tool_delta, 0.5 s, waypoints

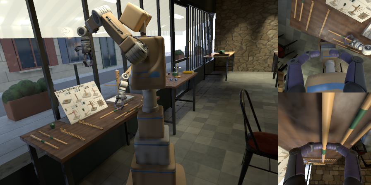R -237 547 1390, -27 88 -39, 82 0 -57, 6, tips 0 -12 129, 0 11 130. L -359 124 1170, 0 100 0, 16 0 99, 22, tips 0 20 130, 0 -19 130. Base. Camera 582, -2 28 96, 100 8 0

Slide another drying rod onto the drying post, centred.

R529494383505500509494t500512492i500480486 L500500500500500500501t500500499i500500500 B500500500
